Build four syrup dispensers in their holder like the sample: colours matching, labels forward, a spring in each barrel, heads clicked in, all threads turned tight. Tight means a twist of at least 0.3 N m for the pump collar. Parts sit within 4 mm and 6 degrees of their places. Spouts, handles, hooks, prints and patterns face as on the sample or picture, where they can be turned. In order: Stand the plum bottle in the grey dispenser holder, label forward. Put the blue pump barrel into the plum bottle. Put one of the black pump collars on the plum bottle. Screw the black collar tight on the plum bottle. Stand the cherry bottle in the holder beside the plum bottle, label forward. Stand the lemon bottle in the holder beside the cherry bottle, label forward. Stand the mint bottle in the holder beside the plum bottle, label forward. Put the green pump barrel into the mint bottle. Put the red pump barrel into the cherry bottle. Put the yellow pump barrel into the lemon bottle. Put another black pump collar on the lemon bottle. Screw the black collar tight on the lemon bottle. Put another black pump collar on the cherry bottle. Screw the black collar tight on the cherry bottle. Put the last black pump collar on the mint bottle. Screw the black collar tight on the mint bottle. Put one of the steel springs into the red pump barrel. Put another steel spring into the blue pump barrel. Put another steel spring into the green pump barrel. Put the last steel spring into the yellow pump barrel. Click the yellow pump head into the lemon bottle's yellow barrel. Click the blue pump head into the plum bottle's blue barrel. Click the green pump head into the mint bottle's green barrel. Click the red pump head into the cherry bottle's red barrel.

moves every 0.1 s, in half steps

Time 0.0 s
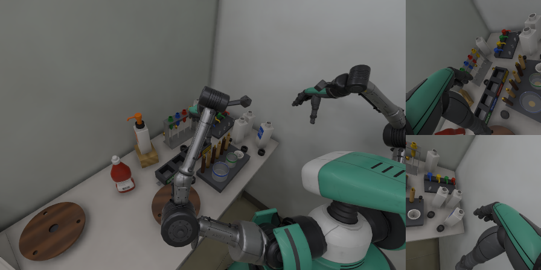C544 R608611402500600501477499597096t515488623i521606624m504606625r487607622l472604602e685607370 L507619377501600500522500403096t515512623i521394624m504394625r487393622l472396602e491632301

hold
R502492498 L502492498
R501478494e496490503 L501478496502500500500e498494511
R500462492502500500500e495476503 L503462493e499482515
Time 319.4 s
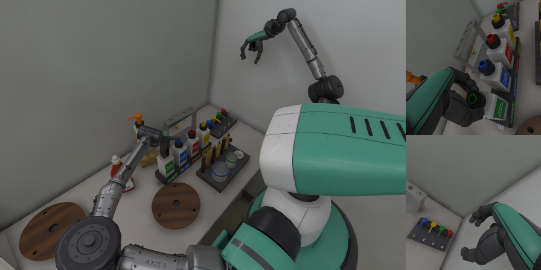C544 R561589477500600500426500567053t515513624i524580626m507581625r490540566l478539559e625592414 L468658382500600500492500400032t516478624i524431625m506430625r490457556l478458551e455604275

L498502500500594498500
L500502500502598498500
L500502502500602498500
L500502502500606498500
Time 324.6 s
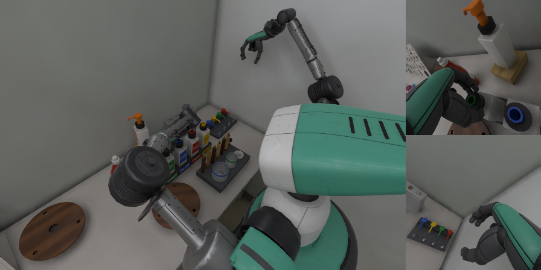C544 R561590477500600500426500567053t515513624i524580626m507581625r490540566l478539559e625593414 L468658383501600500600499503035t515480624i524430625m506429626r490460566l478461559e472587304

L502498500500526500500i500505500
L502500500502550500500i500505500
L502500500502578500500t499497500i500501500m500502500e469498437
L502500498500596500500t500490499i499501499m500505499r500500499l501500499
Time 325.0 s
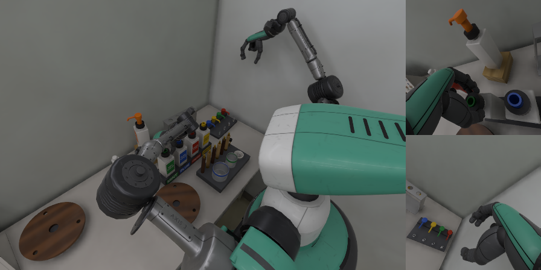C544 R561589477500600500426500567053t515513624i524580626m507581625r490540566l478539559e625592414 L468658383501600500595499469034t516481624i524435626m506430626r490460566l478461559e468586296

L504500497500606500500t500485497i499504498m500507497r500500497l501500497
L504502497502608500500t500484496i499506498m500508497e462530416
L502500498502602500500t499486497m500509497r500500497l501500497
L502500498502594500500t499486497i499506499m500510497r500500497l501499498
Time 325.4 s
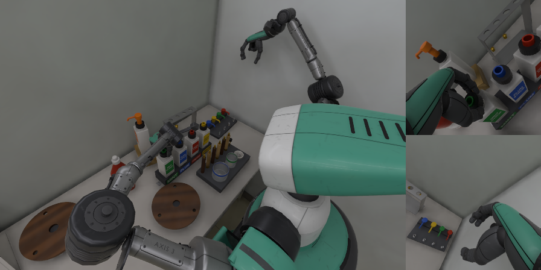C544 R561589477500600500426500567053t515513624i524580626m507581625r490540566l478539559e625592414 L469658382501600500548500412028t517476624i524436624m506430625r490460563l479461556e460592280

L500500498502590500500l501499498
L500500498502588500500r500500497l500500498
L500500498502588498500
L500502498502590498500r500499497l500500498
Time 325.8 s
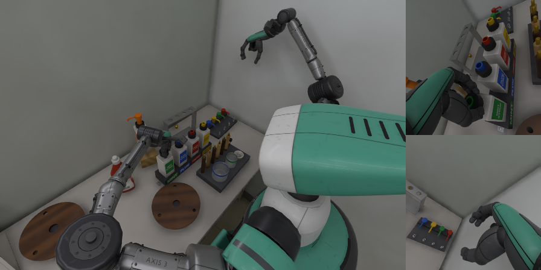C544 R561589477500600500426500567053t515513624i524580626m507581625r490540566l478539559e625592414 L469658382501600500485501401028t517477624i523437625m506430625r490460559l479460554e456602275

L500502498502594500500
L500502498500600500500
L500502498500606498500r500499498l500499499e512534579
L500502498500608498500
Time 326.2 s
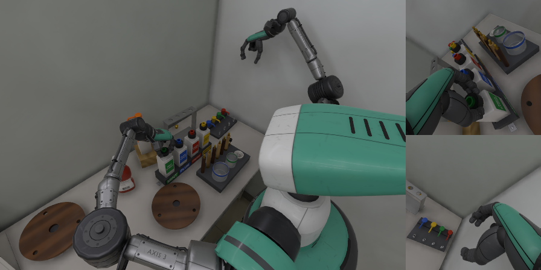C544 R561589477500600501426500567053t515513624i524580626m507581625r490540566l478539559e625592414 L468658381501600501424501435028t517477624i523437625m506430625r490459557l479460552e456612286

L500500498500610498500
L502502500498610500500t498485496r499499499l500499499e551506616
L502502500498610500500
L502500500498598500500
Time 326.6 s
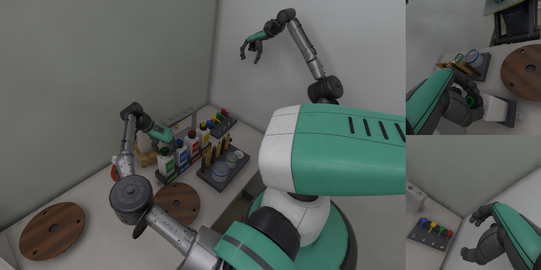C544 R561589477500600501426500567053t515513624i524580626m507581625r490540566l478539559e625593414 L468658381501600501400501508028t517477624i523437625m506431625r490458556l478459551e466614308

L502500500498582500500e568488584
L500500500498550500500
L502500500500520500500
Lt498488498i500504499r500499500
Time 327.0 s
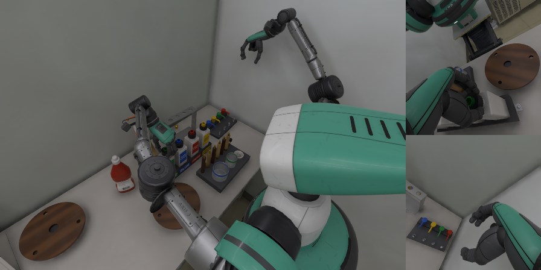C544 R561590477500600500426500567053t515513624i524580626m507581625r490540566l478539559e625592414 L468658381502600501411501545028t516477624i523437625m506430625r490457556l478458551e475613319

L500500500t498487497
Lt497491498i500502499m500508498
Lt498489498i499503499
Lt498492498i499502499m500506498
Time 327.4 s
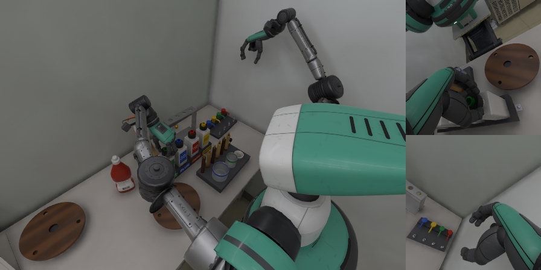C544 R561589477500600500426500567053t515513624i524580626m507581625r490540566l478539559e625592414 L468658381501600501411501545029t515477624i524437625m507430626r490457556l478458551e475613319

L500500500500498500500t499496499i500501500m500503499
L500500500500492500500t501500500i501500500m500500499
L500500500500472500500t500501500i500499500m500499500e476494474
L500500500500446500500t500502500i500498500m500499500
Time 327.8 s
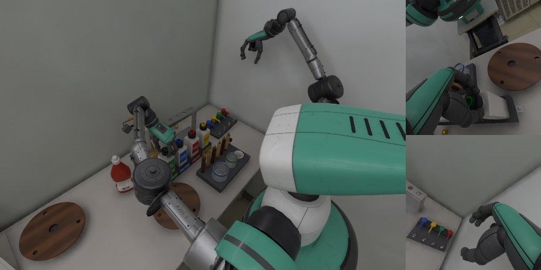C544 R561589477500600500426500567053t515513624i524580626m507581625r490540566l478539559e625592414 L468658381501600501407501537031t516479624i524436625m507429625r490457556l478458551e473612317

L498500500500420500500t500502500i500497500m500498500
L498500500500402500500t500504500i500495500m500496500e437494401
L500498500500394500500t500506500i500489500m500494499r500500503l500501501
L500498500502392500500t500504500i500489500m500496500r500502506l501502505e454482387
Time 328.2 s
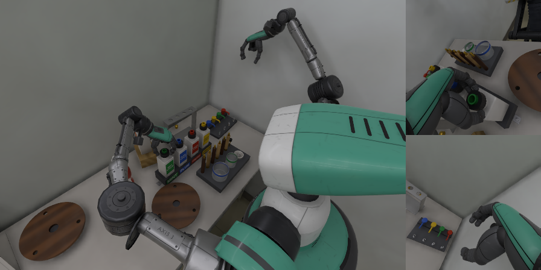C544 R561589477500600500426500567053t515513624i524580626m507581625r490540566l478539559e625592414 L468659381500600499407500463044t516484624i524427625m507423625r490457557l478459551e461611298

L500498500502390500500r500504505l500501504
L500498500502390500500t500499500i500498500r500502505l501501506e481462408
L500498502502398500500r500499503
Re500502500 L500496502502404500500r500499503l501501504e508432451
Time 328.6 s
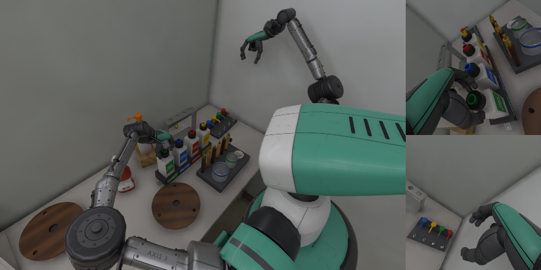C544 R561589477500600500426500567053t515513624i524580626m507581625r490540566l478539559e625592414 L468659382500600499459499409046t516484624i524423625m507423625r490459564l479461558e456604280

L500496502502410500500r500500502l500500502
L500496500502416500500l500500501e529416492
L502498500500420500500r500501501
L500498500500418502500
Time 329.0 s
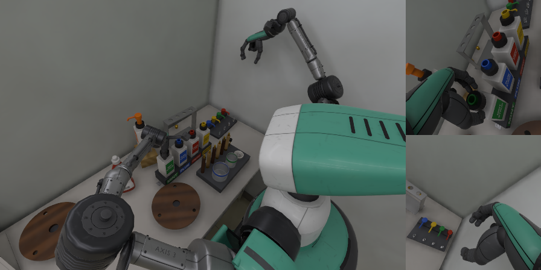C544 R561589477500600500426500567053t515513624i524580626m507581625r490540566l478539559e625593414 L468658382501600499518499402046t516484624i524423625m507423625r490460566l479461559e462587277

L500498502500416502500e527460531
L500498502500414500500
L500498502500404500500
L498498502500394502500
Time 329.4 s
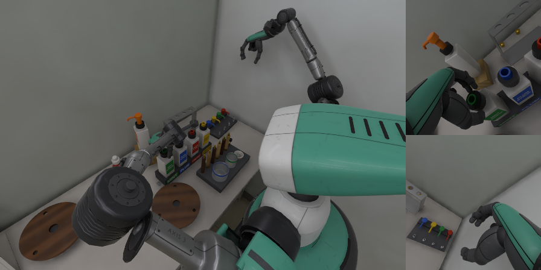C544 R561589477500600501426500567053t515513624i524580626m507581625r490540566l478539559e625593414 L468658382501600500575499434046t516484624i524423625m507423625r490460566l479461559e468579286

L501498504500390502500e551480588
L502498502500394500500e540502586
L504498501500408500500e515534571
L504500499500428500500e497550554
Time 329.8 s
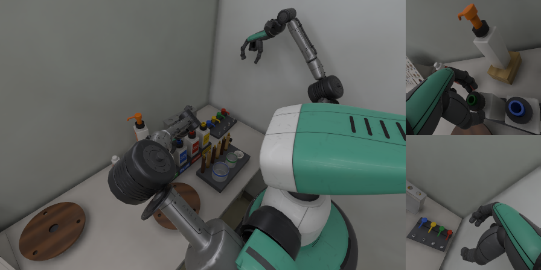C544 R561589477500600500426500567053t515513624i524580626m507581625r490540566l478539559e625592414 L468658383500600501600500498046t516484624i524423625m507423625r490460566l479461559e475580302

L502504498498458498500
hold
hold
L502498500
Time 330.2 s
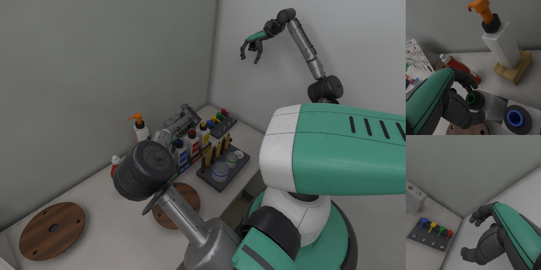C544 R561589477500600500426500567053t515513624i524580626m507581625r490540566l478539559e625592414 L468658382501600500599499510046t516484624i524423625m507423625r490460566l479461559e475584306

hold
Lm500501500
Lt499495501i500504501m500505500
L500500500500502500500
Lt500495500i500505500m500505500e493508497
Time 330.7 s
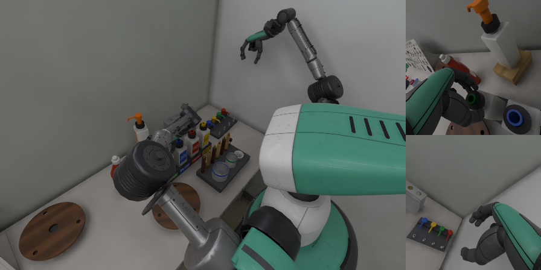C544 R561589477500600500426500567053t515513624i524580626m507581625r490540566l478539559e625592414 L468658382501600500600499509038t515480625i524426626m507426626r490460566l479461559e475584306

L500498498500504500500t500494500i500506500m499500500
Lt500494500i500506500m500499500e489512494
L502500500500504500500t500500499i500505500
L502500500500518500500t500496499i499502499m500504499e485510485
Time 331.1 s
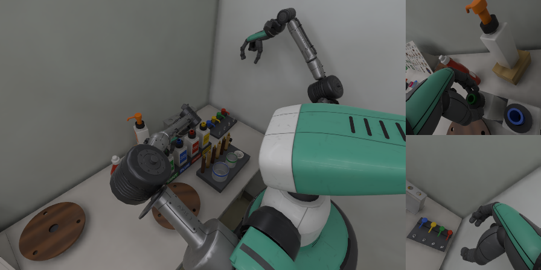C544 R561589477500600500426500567053t515513624i524580626m507581625r490540566l478539559e625592414 L468658382501600500600499506035t515478625i524431626m507426626r490460566l479461559e473586305

L502500500500542500500t501489497i499505498m500506498r500499498l500500498
L500500498500568500500t502484497i499506498m500508498r500500497l501500497
L501500496500592500500t501485497r500500497e461500420
L501500494500606500500i499507499r500500497l501499497
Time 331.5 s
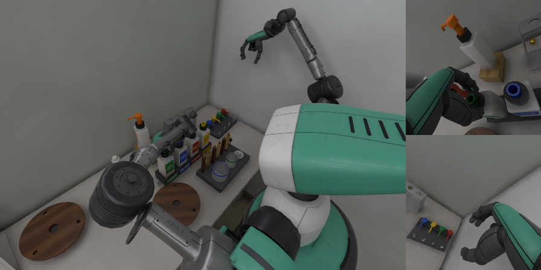C544 R561589477500600500426500567053t515513624i524580626m507581625r490540566l478539559e625593414 L468658382500600499588499453032t516476624i524431625m507428625r490460563l479461557e466587294

L501500494500610500500t499484496r500500497e461522410
L499500496502606500500i499508498m499508498r500500497l500500498
L499500496502600498500r500500497l500500498
L499500496500594498500l500500498e480536451
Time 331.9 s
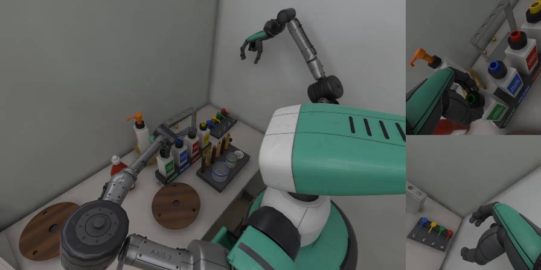C544 R561589477500600500426500567053t515513624i524580626m507581625r490540566l478539559e625593414 L468658381500600500532499405031t516476624i524431625m506428625r490460559l479460554e459593278

L497500496502590500500r500499497l500499498
L498500498502586500500
L496500499500586500500
L496502499500590498500r500499499l500499499
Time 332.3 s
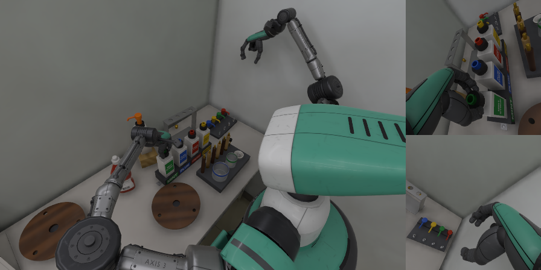C544 R561589477500600501426500567053t515513624i524580626m507581625r490540566l478539559e625593414 L468658381499600500470500405031t516476624i524431625m506428625r490459557l478459552e455603275

L498502500500594498500
L498502500500602498500
L498502500498608498500t499485496r499499499e518530588
L498502500498610500500
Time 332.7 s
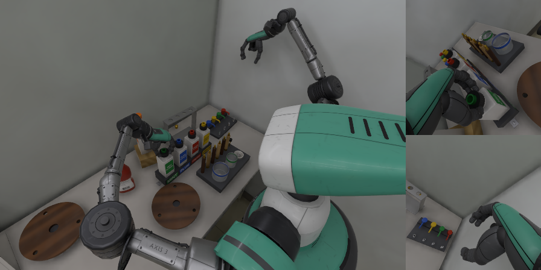C544 R561589477500600501426500567053t515513624i524580626m507581625r490540566l478539559e625593414 L467658381500600501413500450031t515476624i524431625m506428625r490458556l478458551e456613288

L498502502500610500500
L500502502498612500500e560502622
L500500502498604500500
L500498502498586500500
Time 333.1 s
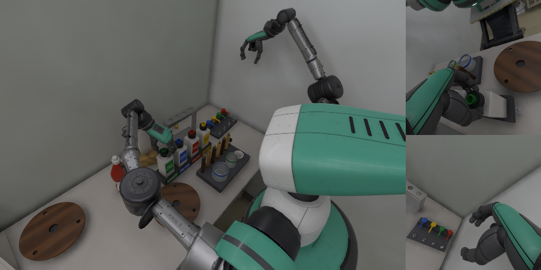C544 R561590477500600501426500567053t515513624i524580626m507581625r490540566l478539559e625593414 L466659381501600502403500524031t515476624i524431625m506428625r490458556l478458551e468614311

L500500502496566501500e567486576
L500500500496538503500
L500498500
hold
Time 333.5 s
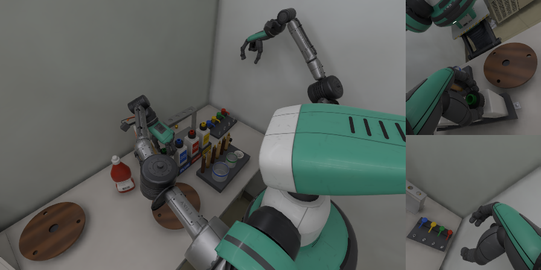C544 R561590477500600500426500567053t515513624i524580626m507581625r490540566l478539559e625593414 L466659381501600501411500545031t515476624i524431625m506428625r490458556l478458551e476612320

hold
L500498500500496500500t499489497i499505499m501505498
L502498500500488500500t500497500i500501500m500502500
L502500500500466500500t500501500i500499500m500499500
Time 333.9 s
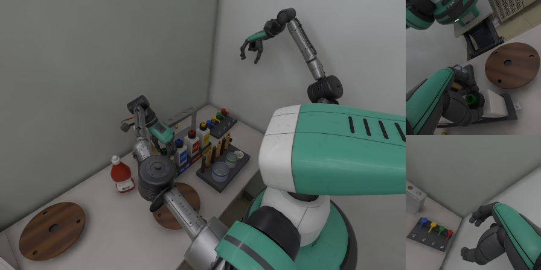C544 R561589477500600500426500567053t515513624i524580626m507581625r490540566l478539559e625593414 L467659381501600501408500539033t514477624i524431625m506427625r490458556l478458551e475612319

L500500500500440500500t501501500i500499500m499499500e451494439
L500500500502416500500t501501500i500498500m500498500
L500500500502398500500t501502500i500497500m500498500
L502500500502390498500t500506500i500494500m500495500r500501502l500501501e441488383
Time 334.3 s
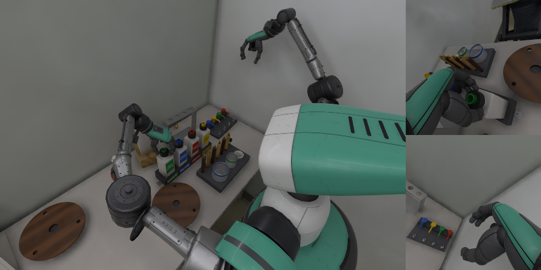C544 R561589477500600500426500567053t515513624i524580626m507581625r490540566l478539559e625593414 L467659382499600500403499477038t515479624i524427625m506425625r490458556l478458551e463611303

L502500500502388498500i499494500m500497500r500501504l501502503
L504498501502388500500t500504500l501502506e472466393
L504498501502390500500r500501506l500500504
L502498502504398497500l500500502e498446433
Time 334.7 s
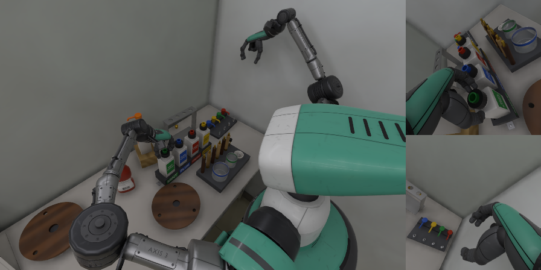C544 R561589477500600500426500567053t515513624i524580626m507581625r490540566l478539559e625593414 L467659382500600500449499414047t515484624i523422625m506422625r490459562l478460556e456605282

L502498502504408497500r500501505l500500502e514426458
L500498500502414500500r500500502
L500500500500418500500r500500502
L500496502502420500500l501500501
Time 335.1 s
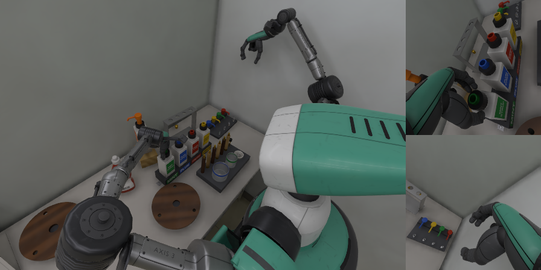C544 R561589477500600500426500567053t515513624i524580626m507581625r490540566l478539559e625592414 L468659382501600500508500400047t515484624i523422625m506422625r490460565l478460558e461589277

L500498500500420500500l501500501e540434526
L500498500500418500500e523470530
L500498502500416500500l500501501e512494538
L500498502502406500500
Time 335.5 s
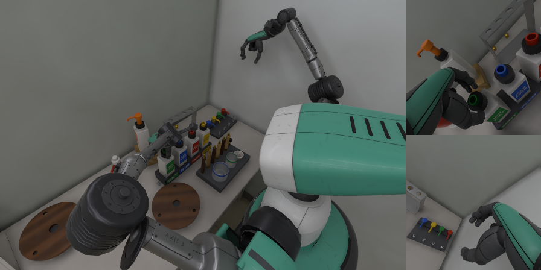C544 R561589477500600501426500567053t515513624i524580626m507581625r490540566l478539559e625592414 L468659382501600500563500422047t515484624i523422625m506422625r490460566l478461559e466580283

L500500502502394500500l500500501e541480577
L500498502500390500500
L502500502500392500500e532514587
L502500502500404498500e510546576
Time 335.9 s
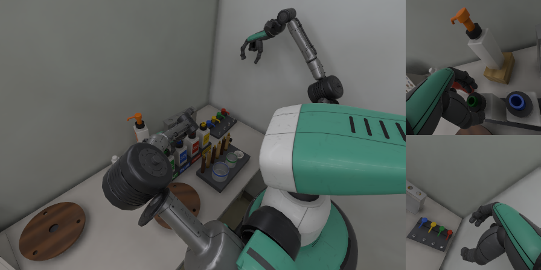C544 R561589477500600501426500567053t515513624i524580626m507581625r490540566l478539559e625593414 L468658383500600502599500488047t515484624i523422625m506422625r490460566l478461560e474579299

L502500500500422498500e496560558
L502502498498454498500
hold
hold
